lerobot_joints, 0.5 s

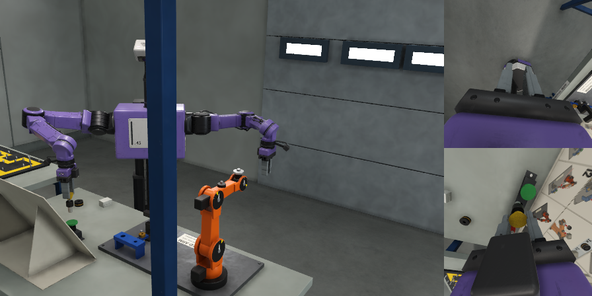R joints 134 77 42 124 -57 -97 -10, 409 -324 184, 1 0 -100, 99 -14 1, 36. L joints 96 128 90 123 -50 -119 -90, 245 550 215, 0 0 -100, 82 -57 1, 26. Torso joints 747. Base. Camera 2075 148 925, -95 10 -31, 9 100 3
{"right_j1.pos": 133.6, "right_j2.pos": 77.3, "right_j3.pos": 41.9, "right_j4.pos": 124.2, "right_j5.pos": -56.7, "right_j6.pos": -96.9, "right_j7.pos": -9.7, "right_grip.pos": 38, "left_j1.pos": 96.5, "left_j2.pos": 127.8, "left_j3.pos": 90.0, "left_j4.pos": 122.9, "left_j5.pos": -50.0, "left_j6.pos": -118.7, "left_j7.pos": -89.7, "left_grip.pos": 27, "t1.pos": 747.4, "forward.pos": 0.0, "left.pos": 0.0, "turn_left.pos": 0.0}

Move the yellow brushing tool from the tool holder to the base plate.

{"right_j1.pos": 123.6, "right_j2.pos": 49.4, "right_j3.pos": 53.3, "right_j4.pos": 112.1, "right_j5.pos": -48.1, "right_j6.pos": -87.5, "right_j7.pos": -13.7, "right_grip.pos": 0, "left_j1.pos": 96.5, "left_j2.pos": 127.9, "left_j3.pos": 89.8, "left_j4.pos": 123.0, "left_j5.pos": -50.2, "left_j6.pos": -118.6, "left_j7.pos": -89.8, "left_grip.pos": 27, "t1.pos": 748.3, "forward.pos": 0.2, "left.pos": 0.0, "turn_left.pos": 0.0}
